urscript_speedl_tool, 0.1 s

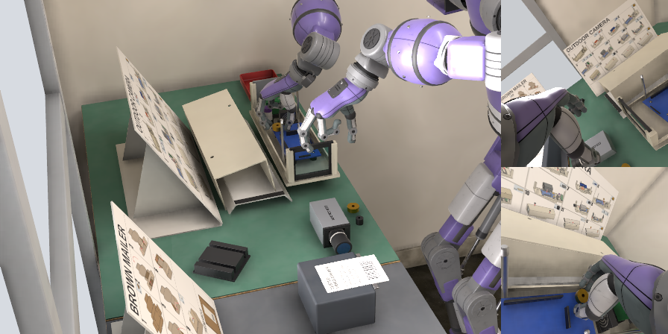R 7 924 1660, 0 100 0, -93 0 37, 33, tips 15 23 125, 24 70 125, 7 71 125, -10 40 66. L 109 813 1381, 0 100 0, 97 0 23, 75, tips 15 -2 125, 24 -92 126, 6 -92 125, -10 -40 66. Base. Camera 959, -3 53 85, 100 6 0

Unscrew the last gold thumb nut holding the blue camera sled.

speedl(in_tool([0.000, 0.000, 0.000, 0.00, 0.00, -0.04]), a=5) # right
rq_move(191) # right
set_thumb([0.000, 0.024, 0.000]) # right
set_index([0.000, -0.020, 0.000]) # right
set_middle([0.000, -0.025, 0.000]) # right
set_ring([0.000, 0.000, 0.000]) # right
speedl(in_tool([0.000, 0.000, 0.000, 0.00, 0.00, 0.00]), a=5) # left
rq_move(56) # left
set_thumb([0.000, 0.000, 0.000]) # left
set_index([0.000, 0.000, 0.000]) # left
set_middle([0.000, 0.000, 0.000]) # left
set_ring([0.000, 0.000, 0.000]) # left
set_base([0.000, 0.000, 0.00])
